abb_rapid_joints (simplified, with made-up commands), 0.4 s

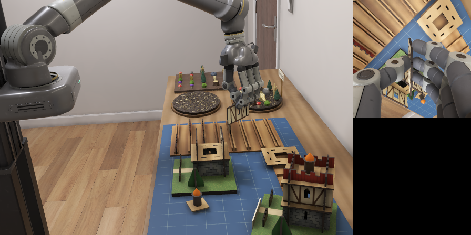R joints -44 63 -72 95 41 76 -8, 665 -40 202, 8 -10 -99, 58 -81 13, 0, tips 0 -13 175, 30 8 178, 0 9 178, -30 10 178. Torso joints 857. Base. Camera 357 -1173 624, 8 92 -37, 99 -12 -8
MoveAbsJ [-43.8,63.3,-71.6,94.8,40.6,75.6,-8.5], v10, fine, tool0;
g_MoveTo 0.0;
Set_thumb [0.0,-12.6,175.4];
Set_index [30.3,7.8,177.7];
Set_middle [0.0,8.8,178.0];
Set_ring [-30.3,9.9,177.6];
Set_torso [857.1];
Set_base [0.0,0.0,0.0];

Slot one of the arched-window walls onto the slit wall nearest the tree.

MoveAbsJ [-44.8,63.5,-76.9,100.5,39.6,77.8,0.4], v200, fine, tool0;
Set_thumb [0.0,8.5,164.9];
Set_index [30.3,-3.7,172.8];
Set_middle [0.0,-3.3,173.1];
Set_ring [-30.3,0.0,173.2];
